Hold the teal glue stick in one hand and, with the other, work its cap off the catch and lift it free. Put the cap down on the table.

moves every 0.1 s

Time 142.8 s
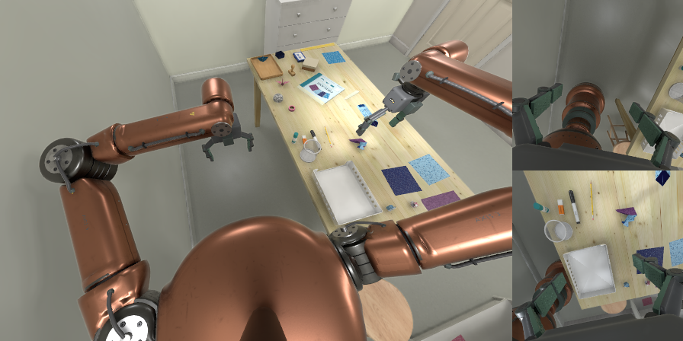C564 R616634358500600500596500529138e631560270 L474645336500600500596500529138e395592296

R500500500500500500460 L500500500500500500460
R497501501500500500460 L503502501501501500460
R493503503501500500460 L507506503504502499460
R485507507502500500460 L516514507509505499460
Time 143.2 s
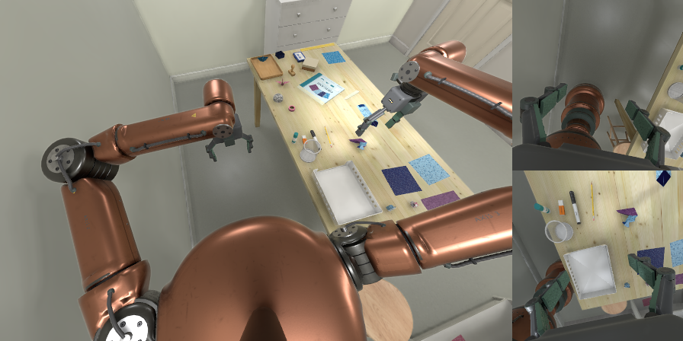C564 R614635359500600500596500529121e631561271 L476646337500600502596499528121e395592297

R476511512503500501460 L527522512514508498460
R468515516504500501460 L536529516519511497460
R465517519504500502460 L540532518521512497460
R466517518504500502460 L538530517520511497460
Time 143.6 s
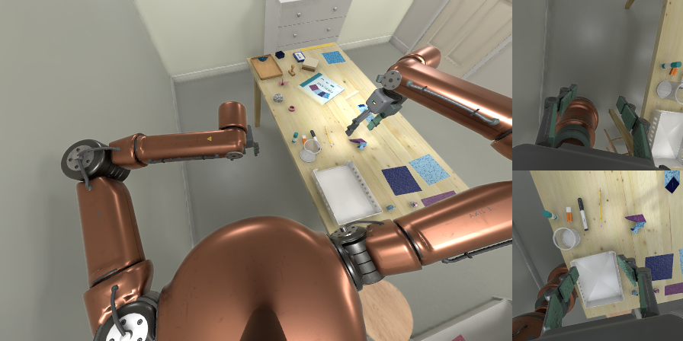C564 R604640364499600504596500529085e633567276 L487656342504597523599492515085e398598300

R469514516503500502460 L534526515518510497460
R475512514503500501500 L530523513516509497466
R475513514503500501500 L530523515516509497500
R472515517504500501500 L533526518518510497500
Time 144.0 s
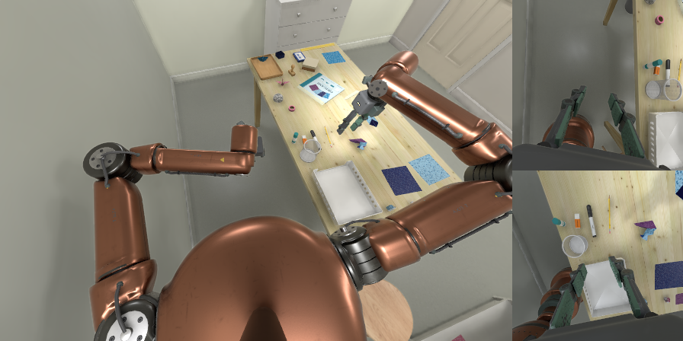C564 R595645369498600508596500529049e640589285 L498664348510591540599488502049e402606302

R466516519504500501500 L537529520520512497500
R463517520505500501500 L539530521521512497500e516534506
R463518520505500502500 L540530522522513496500e518535505
R464519520504500502500 L540530523522512496500
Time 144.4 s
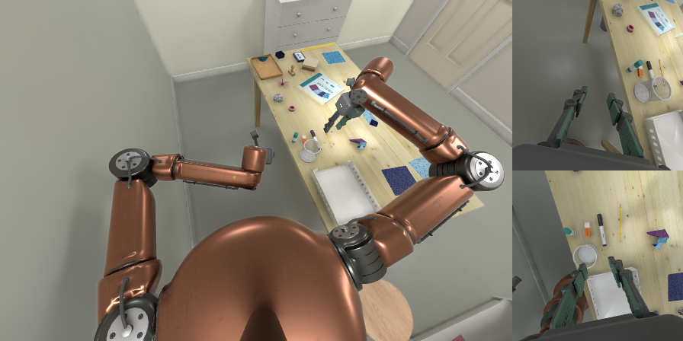C564 R583651376496599513596500529049e638606297 L511674355520579558598486485046e409616305

R465519520504500502500 L540530524522513496500
R464519521504500501500 L539529525522513496500
R465519521505500501500 L539528527522513497500e518546496
R466519521505499502500 L539527528522512497500e520544495
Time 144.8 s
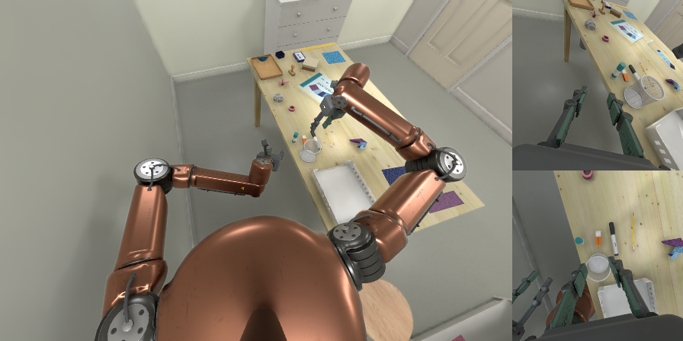C564 R573657382495599516596500529049e632616306 L523683363531564571594488470046e415631305

R467519521505500502500 L538527530522512496500e521544493
R467520521505500502500 L537526532522513496500
R468520520504500501500 L533523533521512496500
R471519519504500501500 L529519532519511497500
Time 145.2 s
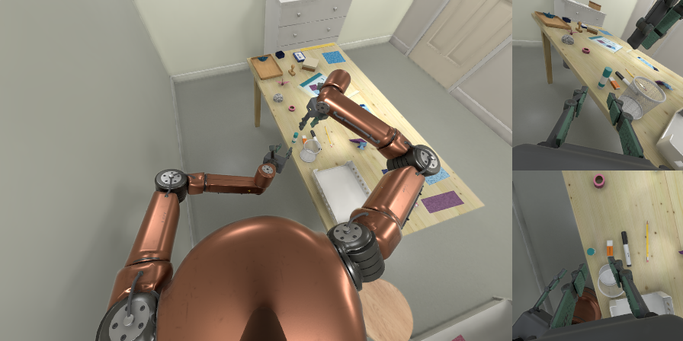C564 R560664390494597522596500529049e626624314 L538692375545541579588494453046e423646302

R477515516503500501500 L523515527516509498500e519533489
R484511511503500501500 L516511520512507498500
R490506506 L508506513507504499500
hold
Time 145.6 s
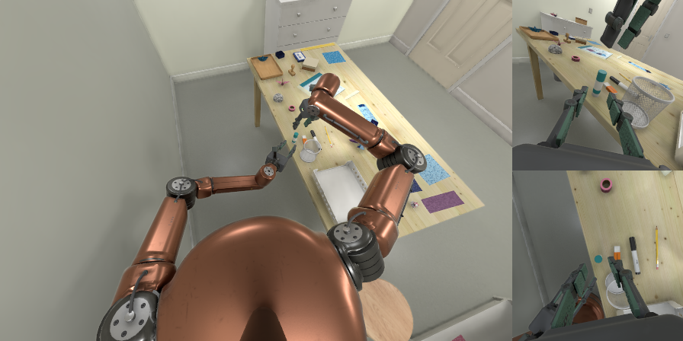C564 R555668394493597524596500529049e621629317 L543696381552530580584500446046e429655299

L500500503501501500500
R500500500
hold
hold
hold
